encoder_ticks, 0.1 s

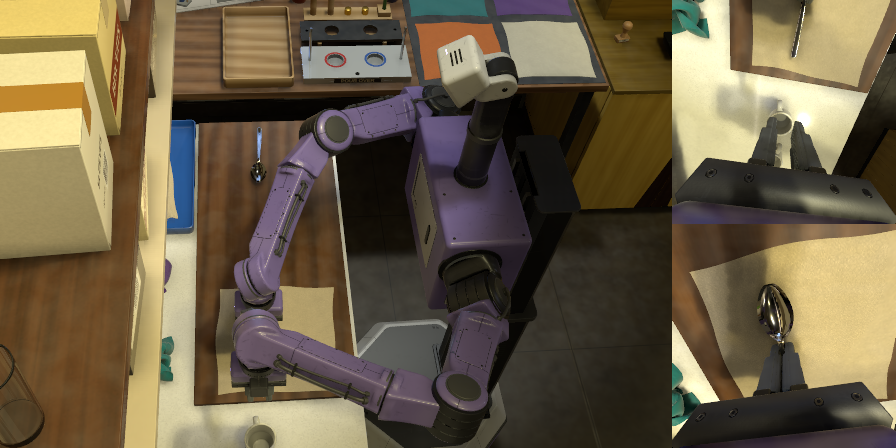R joints 108 -18 63 56 -30 -89 4, 482 159 26, -1 0 -100, -100 3 1, 6. L joints 141 62 47 99 76 111 -99, 490 358 153, 0 0 -100, -100 4 0, 22. Torso joints 742. Base. Camera 494 979 1540, -11 -58 -81, -99 10 6
3279,1838,2766,2689,1710,1034,2093,6,3656,2757,2580,3179,2908,3307,917,22,742,0,0,2048

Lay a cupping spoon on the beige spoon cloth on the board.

3269,1830,2759,2682,1702,1045,2089,6,3656,2757,2580,3179,2908,3307,917,22,742,0,0,2048
